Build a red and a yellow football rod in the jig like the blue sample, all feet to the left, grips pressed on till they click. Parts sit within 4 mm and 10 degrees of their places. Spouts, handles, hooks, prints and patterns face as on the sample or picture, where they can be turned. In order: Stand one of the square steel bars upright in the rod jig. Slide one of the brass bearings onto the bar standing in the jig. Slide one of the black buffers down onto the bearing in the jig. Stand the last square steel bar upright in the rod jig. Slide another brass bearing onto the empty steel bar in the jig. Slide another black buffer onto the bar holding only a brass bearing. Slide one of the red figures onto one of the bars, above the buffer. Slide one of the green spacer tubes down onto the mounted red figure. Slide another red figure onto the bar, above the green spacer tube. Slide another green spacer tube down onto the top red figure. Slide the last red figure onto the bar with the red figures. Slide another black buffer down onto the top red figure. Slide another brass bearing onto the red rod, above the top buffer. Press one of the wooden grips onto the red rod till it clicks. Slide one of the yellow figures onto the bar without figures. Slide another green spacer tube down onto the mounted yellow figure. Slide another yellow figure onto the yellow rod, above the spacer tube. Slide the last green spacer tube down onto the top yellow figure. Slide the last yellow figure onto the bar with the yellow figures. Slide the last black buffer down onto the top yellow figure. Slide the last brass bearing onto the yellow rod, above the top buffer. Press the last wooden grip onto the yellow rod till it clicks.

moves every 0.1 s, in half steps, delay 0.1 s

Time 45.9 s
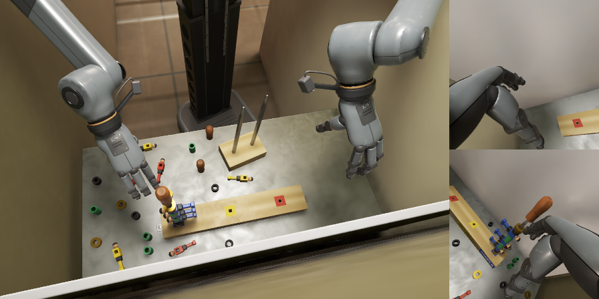C565 R459657308501600500549500413096t517487622i529606624m506607625r482607621e399565391 L567634311500600500451500587096t517513622i529394623m506393625r482393621e612578403

hold
R485500505503506503500
R461502513505514508500
R446490507507522511500
R441466492506530513500e493496529
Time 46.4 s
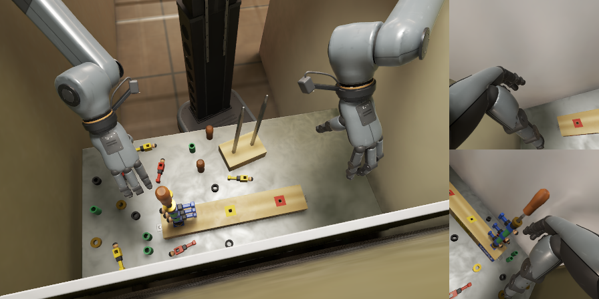C565 R453657309497600503543504410096t517487622i529606623m506607625r482607621e398565393 L567634311500600501451499587096t517513622i529394623m506393625r482393621e612578403

R459436474502532511500e496522528
R484414458499528508500e499544521
R494404459500522504500e502538507
R491402473505516504500e502526501
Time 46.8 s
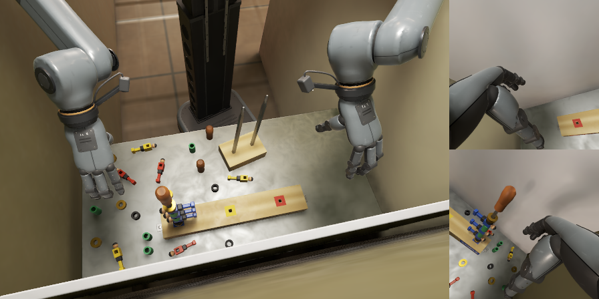C565 R446642303491599505523507403096t517487622i529606623m506607625r482607621e397568398 L567634311500600500451500587096t517513622i529394623m506393625r482393621e612578403

R482414497511510504500e501510503
R475434527519500505500e500512511
R478456541521490506500e499510513
R490474539517486506500
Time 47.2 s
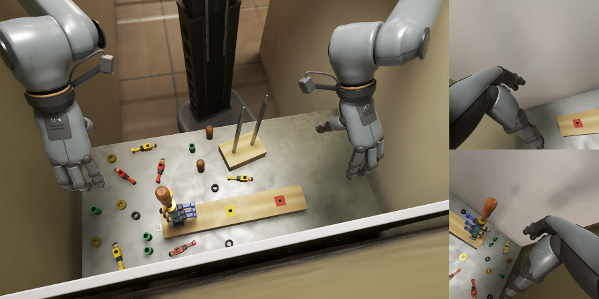C565 R442626305488598515518517403096t517487622i529606623m506607625r482607621e397572400 L567634311500600501451499587096t517513622i529394623m506393625r482393621e612578403

R499486532515486506500
R503490527513484505500e499498502
R507490526511484504500e504518501
R510490525509484504500e504520500
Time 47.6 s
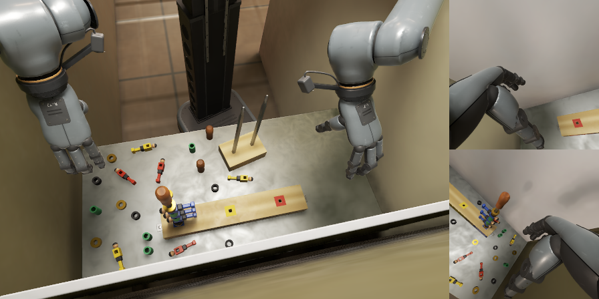C565 R441622312482596523528528408096t517487622i529606623m506607625r482607621e397573402 L567634311500600501451500587096t517513622i529394623m506393625r482393621e612578403

R512492524509482504500
R513494522509482504500
R516492521507482503500
R516490519506482502500
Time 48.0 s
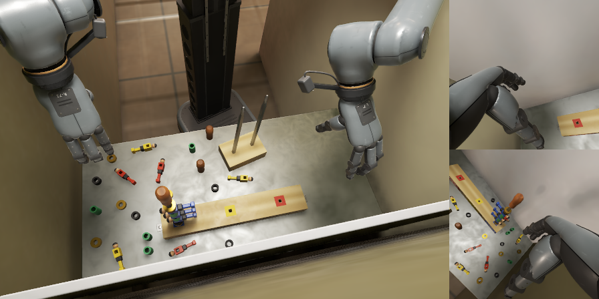C565 R443621317476593527539534414096t517487622i529606623m506607625r482607621e398575402 L567634311500600500451500587096t517513622i529394623m506393625r482393621e612578403

R518488520506480502500
R519488518506480502500
R523482517506480500500
R528474517506480496500
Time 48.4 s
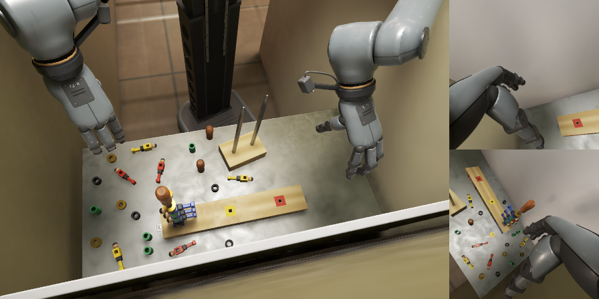C565 R447618321471592526550538422096t517487622i529606623m506607625r482607621e397574401 L567634311500600501451500587096t517513622i529394623m506393625r482393621e612578403

R523478513504484495500
R511490506501492498500
hold
hold
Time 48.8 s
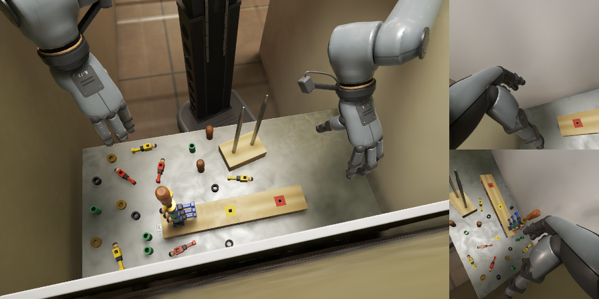C565 R450615324470592525558539428096t517487622i529606623m506607625r482607621e398574400 L567634311500600500451500587096t517513622i529394623m506393625r482393621e612578403

R500500500
R500502500 L500502500
R500510500e500506500 L502510501e500510500
R500520500e500518500 L502520501e500522500
R500528500e500530500 L500528500e500530500
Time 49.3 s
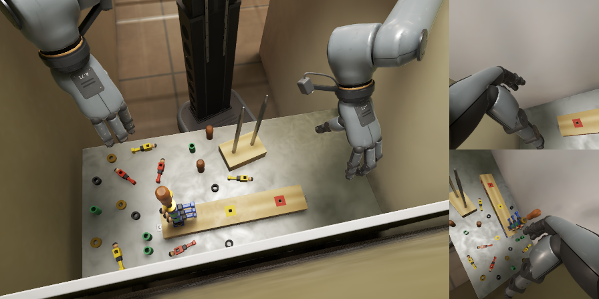C565 R450616324470592525558539428096t517487622i529606623m506607625r482607621e398574400 L567636311500600501451500587096t517513622i529394623m506393625r482393621e612579403

R500536500e500534500 L500536500e500536500
R500546500e500538500 L500546500e500540500
R500550500e500542500 L500552500e500544500
R500548500e500544500 L500548500e500546500
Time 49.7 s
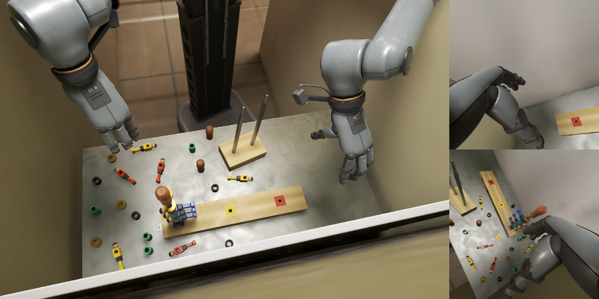C565 R450625324470592525558539428096t517487622i529606623m506607625r482607621e398581400 L568645311500600501451500587096t517513622i529394623m506393625r482393621e612586403

R500546500e500546500 L499544502e500546500
R502542501e500546500 L499542502e500544500
R500542500e500544500 L500542500e500544500
R499542502e500544500 L500542500e500544500
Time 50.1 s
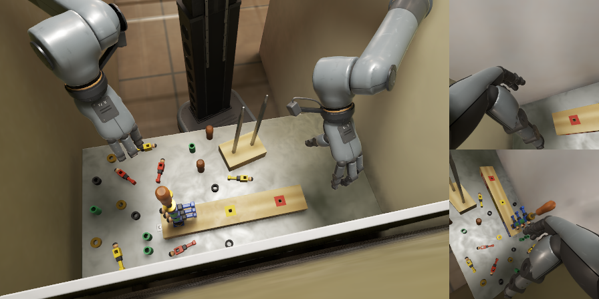C565 R451635323470592525558539428096t517487622i529606623m506607625r482607621e398591400 L567654311500600500451500587096t517513622i529394623m506393625r482393621e612596403

R499542502e500544500 L500544500e500544500
R500544500e500546500 L500544500e500544500
R500544500e500544500 L500544500e500544500
R500544500e500544500 L500544500e500544500
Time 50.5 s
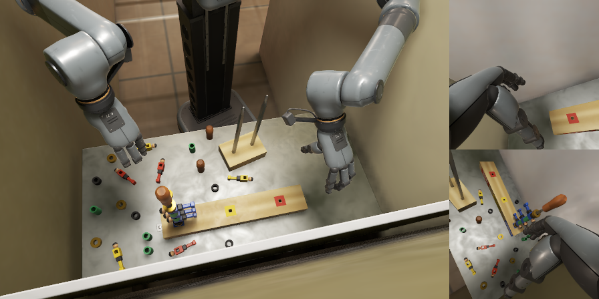C565 R450645323470592525558539428096t517487622i529606623m506607625r482607621e398601400 L567664311500600500451500587096t517513622i529394623m506393625r482393621e612606403

R502544501e500544500 L500544500e500544500
R500544500e500544500 L502544501e500544500
R500544500e500544500 L502544501e500544500
R500542500e500544500 L499542502e500544500
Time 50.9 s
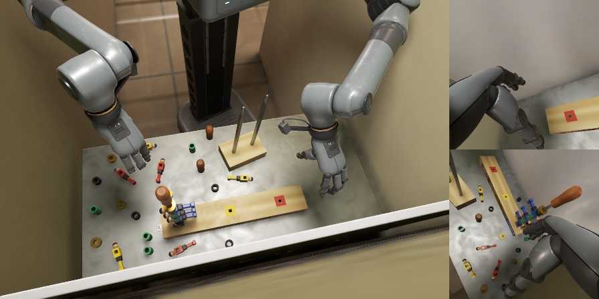C565 R450654323470592525558539428096t517487622i529606623m506607625r482607621e398610400 L567674311500600501451500587096t517513622i529394623m506393625r482393621e612615403

R500542500e500544500 L499542502e500544500
R500540500e500544500 L500540500e500542500
R500540500e500542500 L500540500e500540500
R502540501e500540500 L500538500e500540500
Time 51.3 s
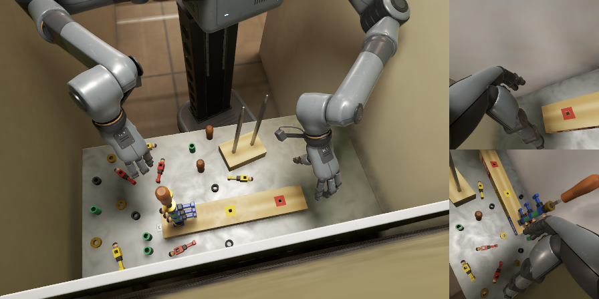C565 R450663323470592525558539428096t517487622i529606623m506607625r482607621e398620400 L567683311500600501451500587096t517513622i529394623m506393625r482393621e612625403

R501542503e500540500 L500540500e500540500
R499540502e500542500 L500542500e500542500
R500536500e500542500 L500538500e500540500
R500528500e501538498 L500528500e502536501
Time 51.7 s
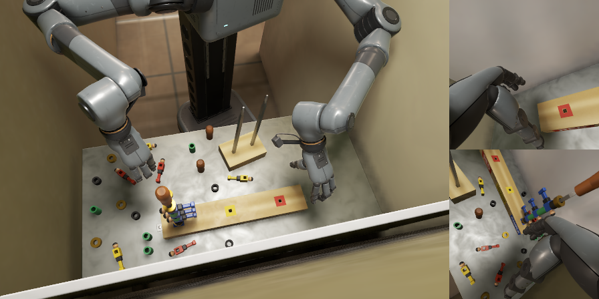C565 R450672324470592525558539428096t517487622i529606623m506607625r482607621e398628400 L567692311500600501451500587096t517513622i529394623m506393625r482393621e612633403

R500518500e501526498 L500518500e502524501
R500508500 Le502510501
hold
hold
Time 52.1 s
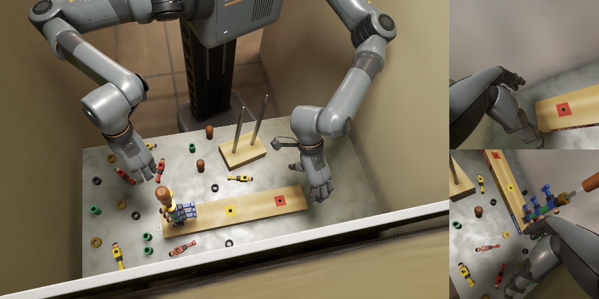C565 R450675323470592525558539428096t517487622i529606623m506607625r482607621e398634400 L567695311500600500451500587096t517513622i529394623m506393625r482393621e612639403

hold
hold
L478514507500502511500
L454522515502504524500
L440524516502504533500
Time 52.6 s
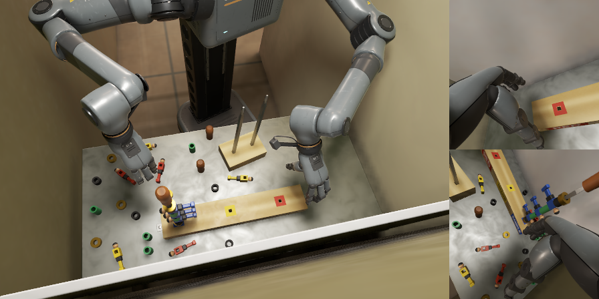C565 R450676323470592525558539428096t517487622i529606623m506607625r482607621e398634400 L564697312494600501452497588096t517513622i529394623m506393625r482393621e612640403

L437520514501504537500
L438516517500502539500
L442510518502498539500
L446506518503496537500
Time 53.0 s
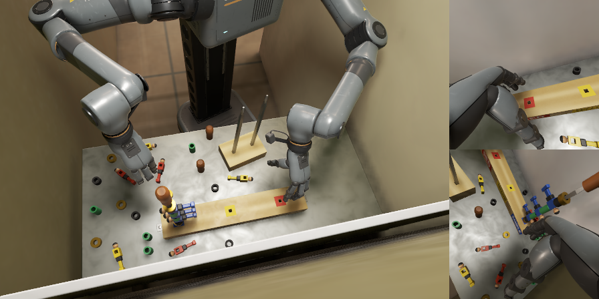C565 R450676323470592525558539428096t517487622i529606623m506607625r482607621e398634400 L550700315468595502457483589096t517513622i529394623m506393625r482393621e612647406

L450502519503496537500
L454500519505494538500
L459498519505492538500e495544526
L463494518505492538500
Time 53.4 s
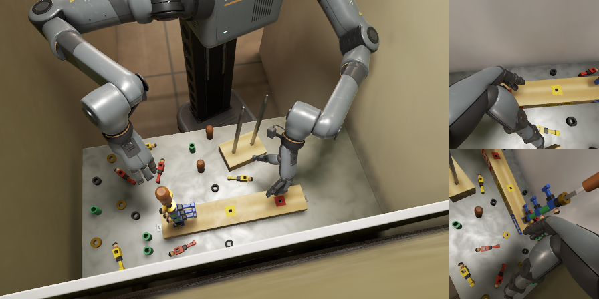C565 R450676324470592525558539428096t517487622i529606623m506607625r482607621e398634400 L538700319443582503459469586096t517513622i529394623m506393625r482393621e611654410

L468492518505490536500
L471490515507490537500
L473488513507490537500
L480486514508488535500
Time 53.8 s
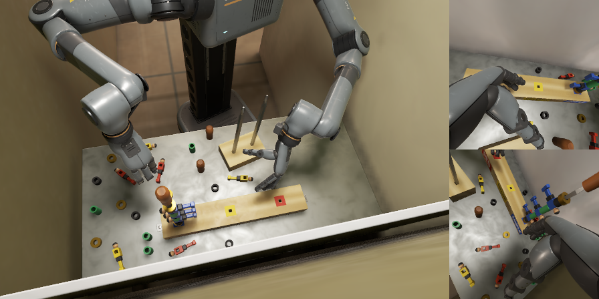C565 R450676324470592525558539428096t517487622i529606623m506607625r482607621e398634400 L530697322422563501464455582096t517513622i529394623m506393625r482393621e610663415

L484484515508486535500
L488482515510486536500
L491484514510486536500
L494482511511486534500
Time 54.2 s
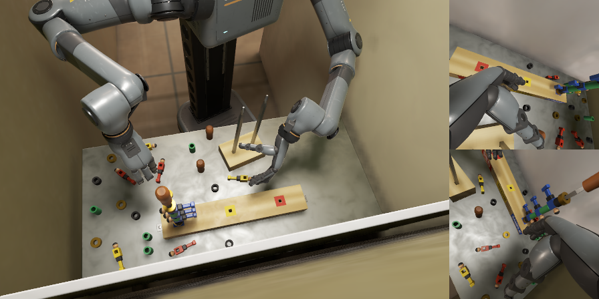C565 R450676324470592525558539428096t517487622i529606623m506607625r482607621e398634400 L527692325409541495470441575096t517513622i529394623m506393625r482393621e609669421

L496482509511486534500
L501482509511486534500
L505482510511484532500
L509480510511484532500e487530536
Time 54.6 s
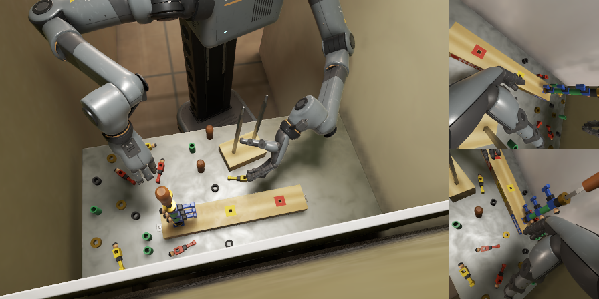C565 R450676323470592525558539428096t517487622i529606623m506607625r482607621e398634400 L526688327402517487479428566096t517513622i529394623m506393625r482393621e607675428

L511482511513484533500
L512482509512486535500
L514482508513486533500
L519484507513484533500
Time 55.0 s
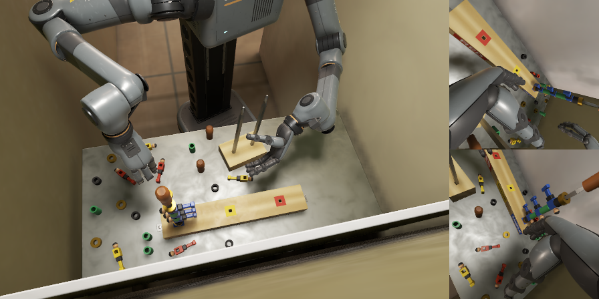C565 R450676324470592525558539428096t517487622i529606623m506607625r482607621e398634400 L528683328403495476491419557096t517513622i529394623m506393625r482393621e605681435

L522482509513484533500
L522484509513484533500
L525484507513484533500
L525486507513486533500
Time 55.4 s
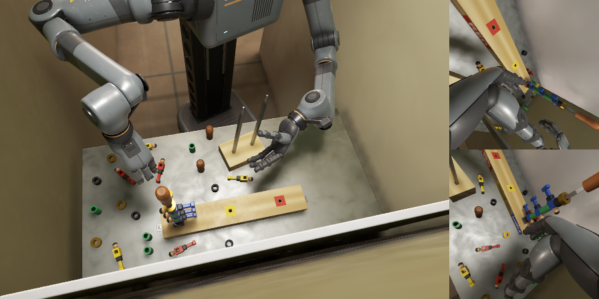C565 R450676324470592525558539428096t517487622i529606623m506607625r482607621e398634400 L533679329410475463505413548096t517513622i529394623m506393625r482393621e602685442

L529486507513486533500
L531486508514484531500
L531486509514484531500
L532488510515486534500
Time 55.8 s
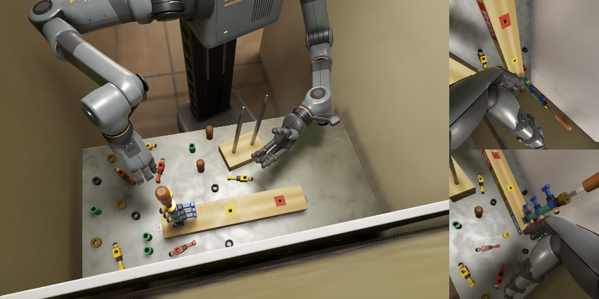C565 R450676323470592525558539428096t517487622i529606623m506607625r482607621e398634400 L541675330424459450521411541096t517513622i529394623m506393625r482393621e599688450

L535490509515486534500
L537490510513486533500
L537490510513486533500e473514532
L537492510513486533500
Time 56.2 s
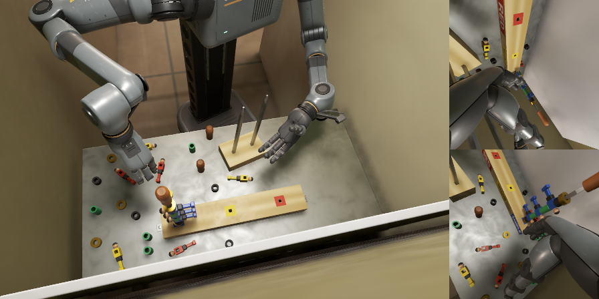C565 R450676323470592525558539428096t517487622i529606623m506607625r482607621e398634400 L549672332441448438539414534096t517513622i529394623m506393625r482393621e595691457

L536494512513486533500
L538494512512486535500
L541494511512486535500
L540496513513486533500
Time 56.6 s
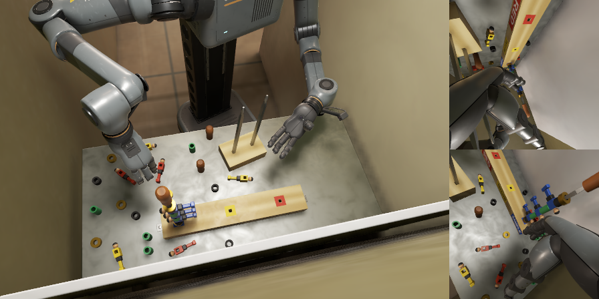C565 R450676324470592525558539428096t517487622i529606623m506607625r482607621e398635400 L558671334462443427556423531096t517513622i529394623m506393625r482393621e590693463

L540496513513486533500
L542498514512488535500
L537496514509488531500
L524500509506492519500
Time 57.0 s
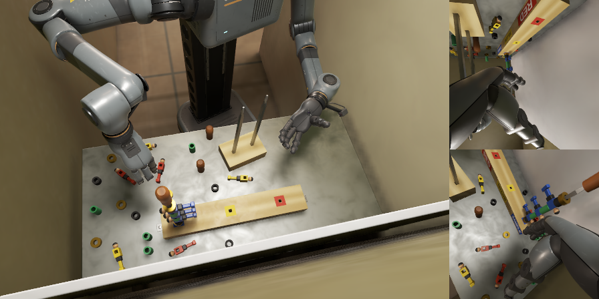C565 R450676324470592525558539428096t517487622i529606623m506607625r482607621e398635400 L568670337484443419571436531096t517513622i529394623m506393625r482393621e586694469

hold
hold
L498498499500500500500
hold
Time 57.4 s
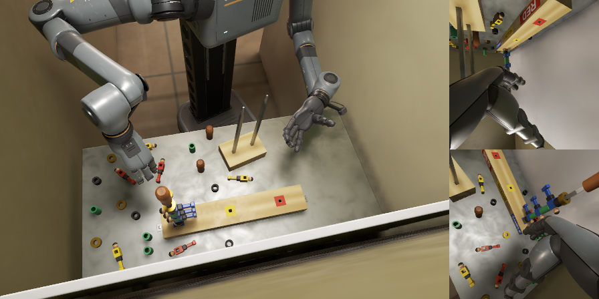C565 R450676323470592525558539428096t517487622i529606623m506607625r482607621e398635400 L570670338489444418573440531096t517513622i529394623m506393625r482393621e585694472

hold
L517500506505496515500
L534500513510490530500
L540500517512488535500
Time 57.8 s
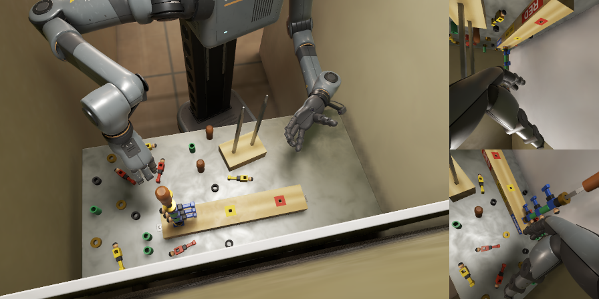C565 R450676323470592525558539428096t517487622i529606623m506607625r482607621e398635400 L572670338495445416577445532096t517513622i529394623m506393625r482393621e584694472

L540500517510488536500
L540502517510488536500
L539504517510488536500
L538504519510490536500
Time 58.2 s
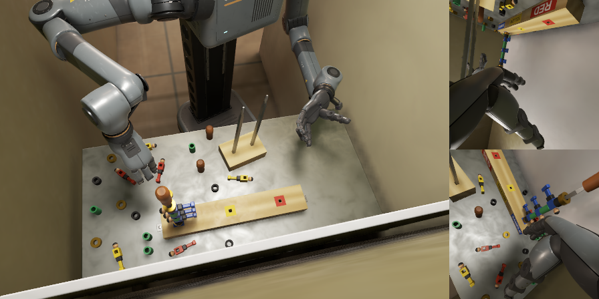C565 R450676324470592525558539428096t517487622i529606623m506607625r482607621e398635400 L582671342516454413586464535096t517513622i529394623m506393625r482393621e581694478

L536504518508490535500
L536506518508488535500
L534506517508488535500
L533506519508490535500
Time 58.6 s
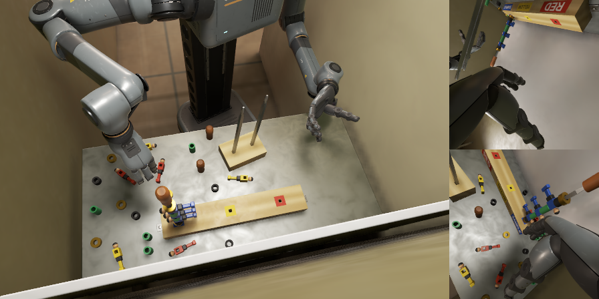C565 R450676324470592525558539428096t517487622i529606623m506607625r482607621e398635400 L590672346534467412590486541096t517513622i529394623m506393625r482393621e577694482

L533508519507490537500
L532508518507490537500
L530508518505490536500
L530510518505490536500
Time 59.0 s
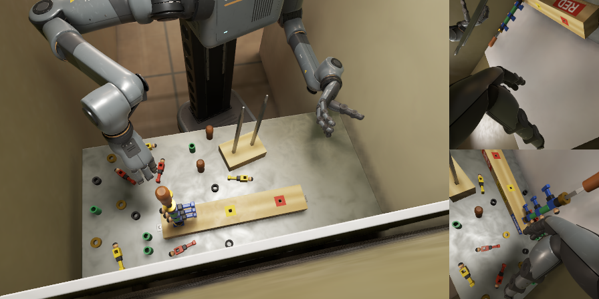C565 R450676324470592525558539428096t517487622i529606623m506607625r482607621e398635400 L598675350548483414588508547096t517513622i529394623m506393625r482393621e575693486

L530510518505490536500
L527512519505490536500
L525512518505490536500
L525512518505490536500
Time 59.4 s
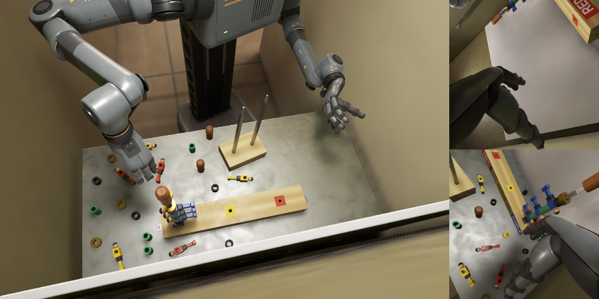C565 R450676324470592525558539428096t517487622i529606623m506607625r482607621e398635400 L604678354557501418579529554096t517513622i529394623m506393625r482393621e573692490

L525514518505490536500
L523514517504490536500
L521514517504490536500
L519516518504490536500
